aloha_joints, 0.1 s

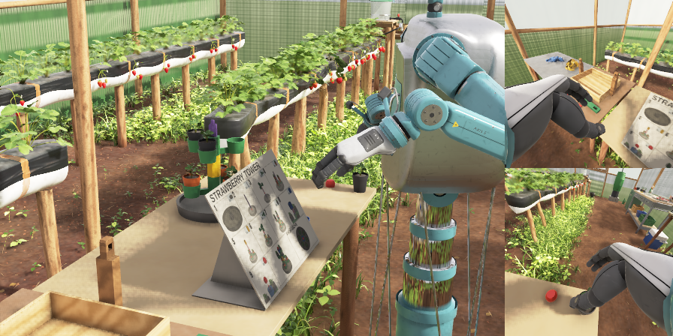R joints -43 38 7 136 -11 -96 148, 209 -468 898, 46 -16 -87, -44 -90 -6, 71, tips 15 3 125, 21 90 125, 4 89 126. L joints -49 35 74 130 75 -61 48, 280 522 1112, 49 -41 -76, -65 -76 0, 53, tips 15 -13 124, 21 -81 125, 4 -81 125. Torso joints 395. Base. Camera 258 1781 1520, 13 -94 -30, -99 -14 0
[-0.857, 0.611, 1.284, 2.261, 1.314, -1.067, 0.841, 0.55, 0.015, -0.013, 0.124, 0.021, -0.081, 0.125, 0.004, -0.081, 0.125, -0.743, 0.665, 0.115, 2.379, -0.192, -1.680, 2.589, 0.74, 0.015, 0.003, 0.125, 0.021, 0.090, 0.125, 0.004, 0.089, 0.126, 0.395, 0.000, 0.000, 0.000]

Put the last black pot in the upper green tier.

[-0.857, 0.612, 1.283, 2.261, 1.313, -1.067, 0.842, 0.56, 0.015, -0.013, 0.124, 0.021, -0.081, 0.125, 0.004, -0.081, 0.125, -0.726, 0.418, 0.020, 2.333, -0.489, -1.689, 2.608, 0.75, 0.015, 0.003, 0.125, 0.021, 0.090, 0.125, 0.004, 0.090, 0.126, 0.395, 0.000, 0.000, 0.000]
